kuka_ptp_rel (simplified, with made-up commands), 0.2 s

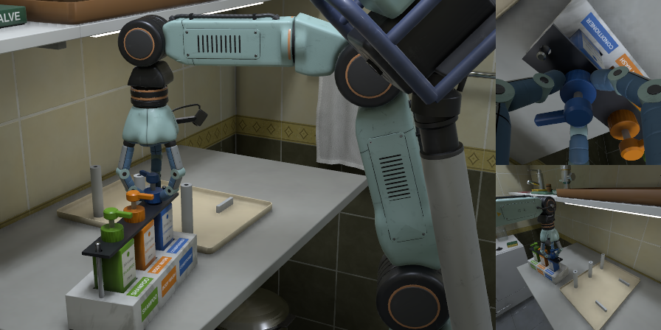R joints 9 -6 84 2 88 -101, 419 -51 1006, 0 0 -100, -4 100 0, 28, tips 0 -22 145, 19 10 145, -19 12 145. Torso joints 21. Base. Camera 207 1044 1428, 5 -95 -32, -100 -5 0

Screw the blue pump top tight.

PTP_REL {A1 -0.09, A2 -0.06, A3 0.21, A4 -0.09, A5 -0.24, A6 22.06}
GRIP(13.1)
